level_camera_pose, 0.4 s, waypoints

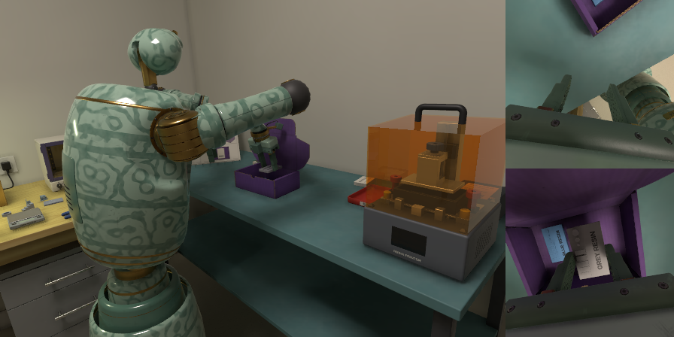R 40 341 1172, 19 96 18, 69 0 -73, 47. L -178 302 1225, 14 99 0, -7 1 -100, 56. Base. Camera 435, -2 28 96, 100 7 0
R510585543519596518569500427047 L455575556514599500493501400056 B500500500

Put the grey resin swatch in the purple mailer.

R513602546520596518569500427041
